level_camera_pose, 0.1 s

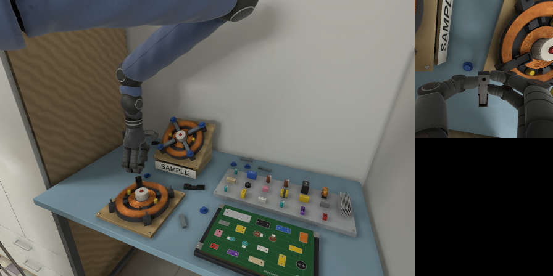R -259 512 784, -1 100 -2, -19 -2 -98, 17, tips 0 -21 158, 15 19 160, -15 18 160. Base. Camera 583, 1 44 90, 100 -1 0
R435628446499600498481498402017t500500500i500500500m500500500 B500500500

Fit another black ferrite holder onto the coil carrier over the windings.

R445627438500600497498497400002t500504498i500496498m500496498
